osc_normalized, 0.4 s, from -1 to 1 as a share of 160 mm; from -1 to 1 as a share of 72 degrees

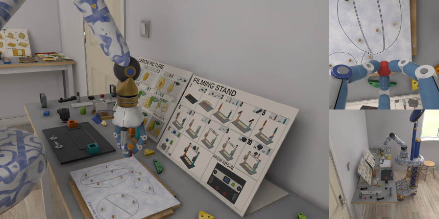R 464 71 74, 1 -1 -100, 61 80 0, 16, tips 0 -16 145, 14 8 145, -14 8 145. Base. Camera 186 -630 476, 47 82 -33, 88 -48 4

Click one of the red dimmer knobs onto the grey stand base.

[-0.362, 0.671, 0.008, 0.000, -0.002, 0.048, 0.98, 0.000, 0.000, 0.000, 0.000, 0.000, 0.000, 0.000, 0.000, 0.000, 0.000, 0.000, 0.000]
